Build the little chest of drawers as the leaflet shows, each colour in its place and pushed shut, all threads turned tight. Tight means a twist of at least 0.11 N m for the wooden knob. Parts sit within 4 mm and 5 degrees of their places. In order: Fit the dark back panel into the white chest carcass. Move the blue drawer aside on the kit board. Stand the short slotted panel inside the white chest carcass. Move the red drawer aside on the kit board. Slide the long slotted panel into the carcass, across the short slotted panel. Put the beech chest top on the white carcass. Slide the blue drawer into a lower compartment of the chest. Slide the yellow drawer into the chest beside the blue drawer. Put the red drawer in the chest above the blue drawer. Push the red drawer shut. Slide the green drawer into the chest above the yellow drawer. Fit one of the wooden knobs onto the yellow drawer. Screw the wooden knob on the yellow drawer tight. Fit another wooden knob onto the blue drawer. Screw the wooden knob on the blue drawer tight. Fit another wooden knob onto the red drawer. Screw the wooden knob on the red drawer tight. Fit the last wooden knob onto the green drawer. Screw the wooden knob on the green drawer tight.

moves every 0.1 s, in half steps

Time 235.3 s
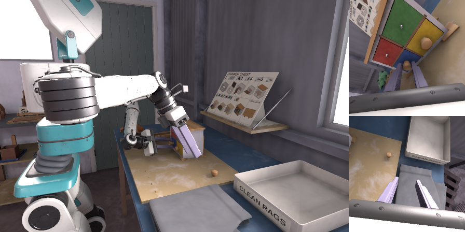C513 R515570405547588503536485408054e454512334 L495600512573527563523577441033e436541532

L500502500457500484500
L501504498415500469500
L501502498394500460500
L500500497391500458500
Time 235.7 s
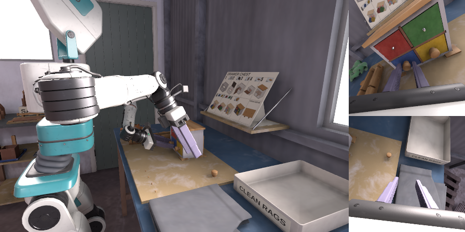C513 R515570405547588504536485408054e454512334 L495601512580541544534530411033e428541549

L500500497392500459500
L502500497392502459500e402522589
L502498497394502460500
L500498497400500462487
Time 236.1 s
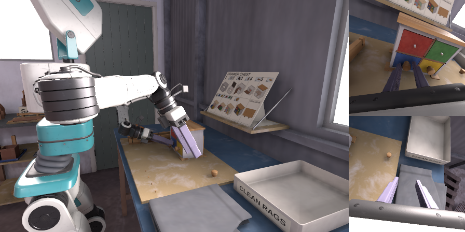C513 R515570405547588504536485408054e454512334 L495600511593535511530445422033e407547568

L498500499433500475500
L498502499475502490500
hold
L500500500500500500500
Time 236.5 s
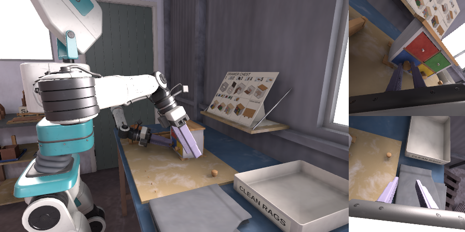C513 R515570405547588504536485408054e454512334 L495600511596526501522422442025e399551571

hold
L500500500502500501495e508492499
L502502501536500513500e536480490
L503502502577500528500
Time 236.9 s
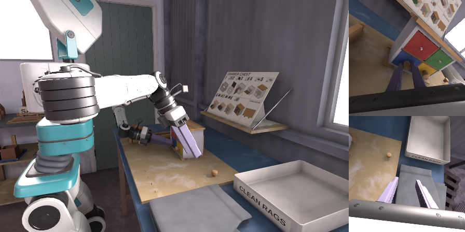C513 R515570405547588503536485408054e454512334 L495600511595530504525429434024e402549570

L502502501600500538500e595464447
L502502504607500538500
L502502504609500540500
L502502504610500541500e592480392
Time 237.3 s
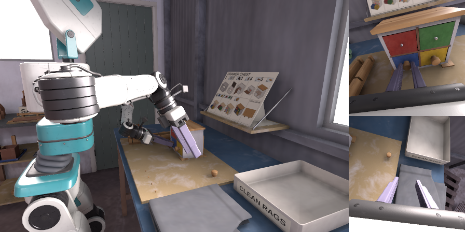C513 R515570405547588503536485408054e454512334 L495601512582542539536517408024e423542555

L502502504610502541500
L502500504608502541500
L502500501576500529500
L502500501535500514510
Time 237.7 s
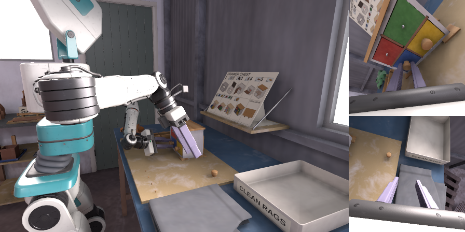C513 R515570405547588503536485408054e454512334 L495600512573527563524576439024e436541532

L502500501508502503508
L502500501497502500500
L500502500496500499500
L500500497494500498500
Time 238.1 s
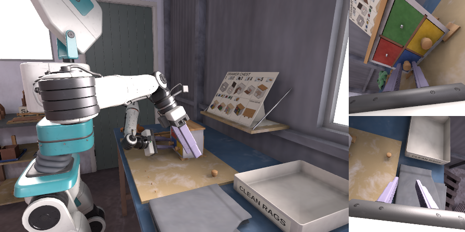C513 R516570405547588503536485408054e454512334 L495600512573527563523577441032e436541532

L500502497464500487500
L501504498421500471500
L500502500397500463500
L501500498392500459500
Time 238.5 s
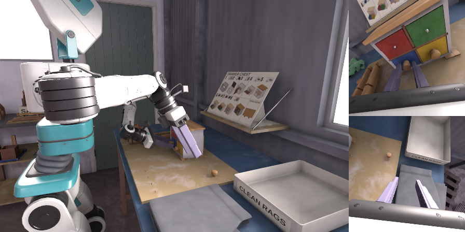C513 R515570405547588504536485408054e454512334 L495601512581542542535523409032e429541548

L502500497392500459500e415514606
L502500497392500459500
L500498497392500459500
L500498497397500460488e404536552
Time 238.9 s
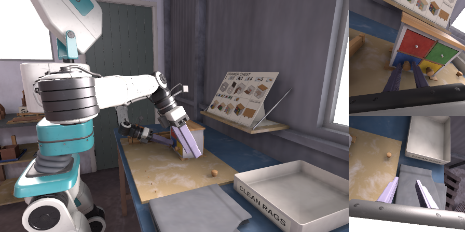C513 R515570405547588504536485408054e454512334 L495600512594534509529440426032e408547568

L500500497425502472500
L498502499467502487500
hold
hold
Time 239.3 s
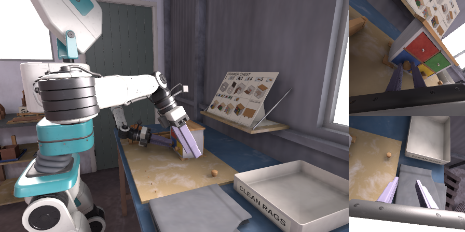C513 R515570405547588503536485408054e454512334 L495600511597526501522421442025e399550571

hold
hold
L502500501527500511495
L502502501569498526500e564470477
L503502502597498535500
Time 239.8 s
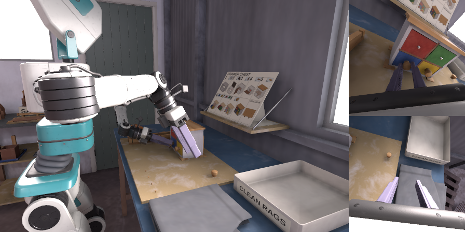C513 R515570405547588503536485408054e454512334 L495601511592536512531448420024e405547569

L503502502609500540500
L502502504610502541500e603470411
L502502504610502541500
L502500504610502541500
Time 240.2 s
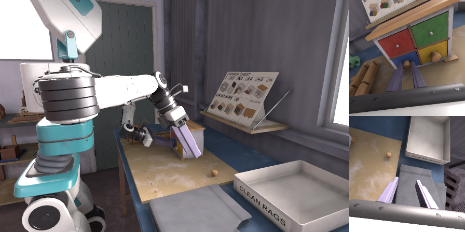C513 R515570405547588503536485408054e454512334 L495601512581541542535523409024e427541550

L503500502609500542500
L503498502585500534500
L503498500544502519500
L503500500513502505510
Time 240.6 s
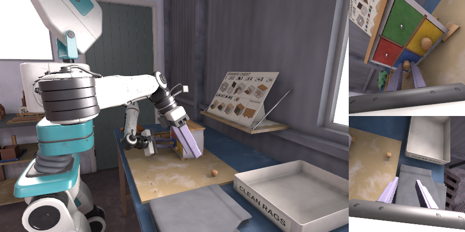C513 R515570405547588503536485408054e454512334 L495600512573527563523578442024e436541532

L503500500500502500508
hold
L502500501496500499500
L500502500472500491500
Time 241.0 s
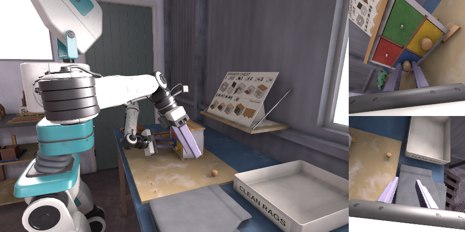C513 R516570405547588503536485408054e454512334 L495600512573528562523575438032e436541532

L500502497430500473500
L500502500400500462500
L501502498391500460500
L501500496392500459500e417512605
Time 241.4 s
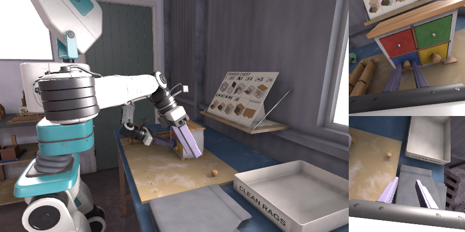C513 R515570405547588504536485408054e454512334 L495601512583543535536505407032e425542553

L501498496392500459500
L500500497394500460500
L501500498397500460500e403536556
L500500497416502467488
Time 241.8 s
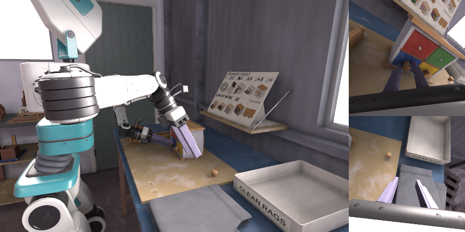C513 R515570405547588504536485408054e454512334 L495600511594532507528435429032e404548569

L498500499458502485500
hold
hold
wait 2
L500500500500500500495
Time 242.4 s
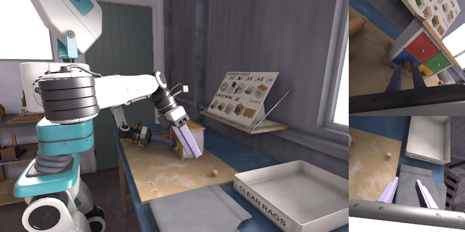C513 R515570405547588503536485408054e454512334 L495600511596527501522422442024e399550571

hold
hold
L502502501544500515500
L503502502588500531500e583464466
L503502502604500539500
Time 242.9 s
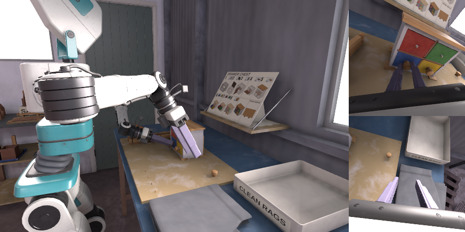C513 R515570405547588503536485408054e454512334 L495601511591538515532457416024e408546568

L503502502609500540500
L502502504609500540500e599476403
L502502504609500540500
L502502504610502541500
